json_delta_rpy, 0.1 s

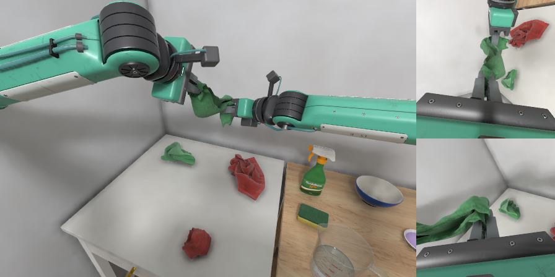R 706 84 1151, 53 79 -30, 69 -61 -39, 4. L 580 143 1261, 83 -19 -53, -52 12 -85, 5. Base. Head 12 32. Camera 143 19 1402, 83 18 -53, 21 -98 0

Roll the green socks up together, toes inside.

{"right": {"position": {"x": 3.0, "y": -2.1, "z": -0.5}, "rotation": {"roll": 1.9, "pitch": 2.7, "yaw": -0.6}}, "left": {"position": {"x": -1.0, "y": -2.6, "z": -10.1}, "rotation": {"roll": 0.1, "pitch": 0.5, "yaw": -1.7}, "grip": 0.04}}
